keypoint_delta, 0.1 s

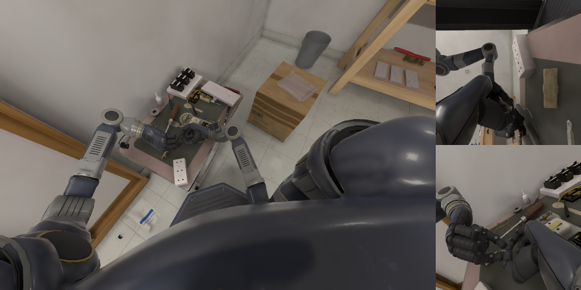R -157 563 295, -80 42 -42, -47 -1 88, 0, tips 18 41 106, 19 54 108, 7 43 68, -10 41 60, -21 40 54. L -169 551 287, 68 61 40, -58 11 81, 4, tips 15 -33 124, 16 -61 126, 7 -44 74, -10 -41 66, -21 -39 60. Camera 1083, 0 90 44, 100 0 0

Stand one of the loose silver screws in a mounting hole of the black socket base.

R500500500t500501499i500499499m500500500r500500500l500500499 L500500501498500503503499496t500500500i500500500m500500500l500500500
